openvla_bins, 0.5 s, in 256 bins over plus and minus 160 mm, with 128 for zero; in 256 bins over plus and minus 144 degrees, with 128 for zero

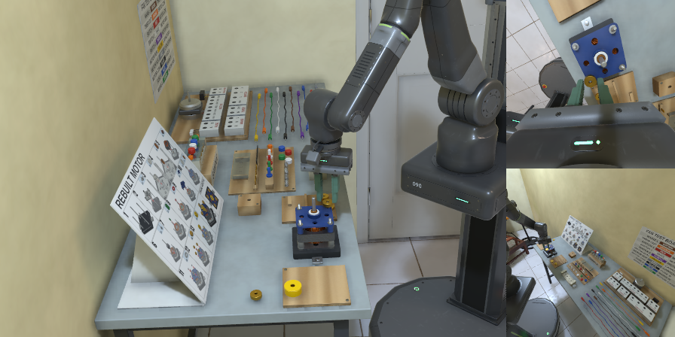R 175 65 1352, 8 88 47, -94 -9 33, 25. Base. Camera 826, -9 -88 -47

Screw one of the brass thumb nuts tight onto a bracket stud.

129 132 130 128 128 128 29 128 128 128
